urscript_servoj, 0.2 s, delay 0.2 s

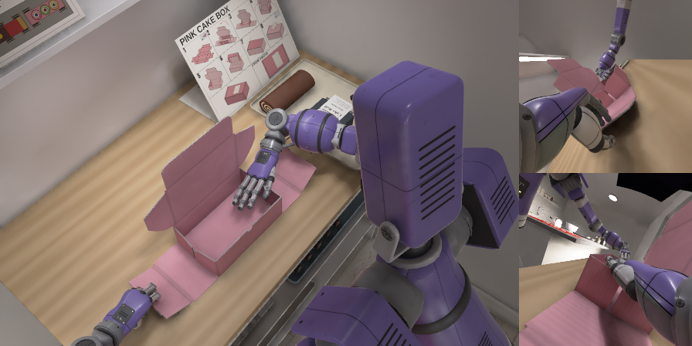R joints 77 29 -54 49 121 -90 -88, 498 -117 14, -27 42 -87, -9 89 45, 28, tips 51 105 74, 27 144 97, 4 154 102, -18 145 97. L joints 62 56 -41 63 132 -74 -107, 518 301 33, 26 -42 -87, -6 89 -45, 26, tips 15 -27 124, 23 -67 125, 6 -67 125, -10 -41 66. Torso joints 449. Base. Camera 0 474 1178, 39 -45 -80, -78 -63 -2
servoj([1.3432, 0.5076, -0.9420, 0.8496, 2.1106, -1.5793, -1.5356]) # right
rq_move(179) # right
set_thumb([0.051, 0.105, 0.074]) # right
set_index([0.027, 0.144, 0.097]) # right
set_middle([0.004, 0.154, 0.102]) # right
set_ring([-0.018, 0.145, 0.097]) # right
servoj([1.0886, 0.9705, -0.7197, 1.0976, 2.3019, -1.2957, -1.8600]) # left
rq_move(187) # left
set_thumb([0.015, -0.027, 0.124]) # left
set_index([0.023, -0.067, 0.125]) # left
set_middle([0.006, -0.067, 0.125]) # left
set_ring([-0.010, -0.041, 0.066]) # left
set_torso([0.449])
set_base([0.000, 0.000, 0.0000])

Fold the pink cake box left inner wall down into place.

servoj([1.3479, 0.4854, -0.9498, 0.7969, 2.1092, -1.5982, -1.5421]) # right
rq_move(178) # right
set_thumb([0.051, 0.105, 0.075]) # right
servoj([1.0756, 0.9691, -0.7187, 1.1518, 2.2915, -1.2547, -1.8287]) # left
rq_move(203) # left
set_thumb([0.015, -0.031, 0.124]) # left
set_index([0.023, -0.062, 0.125]) # left
set_middle([0.006, -0.062, 0.125]) # left
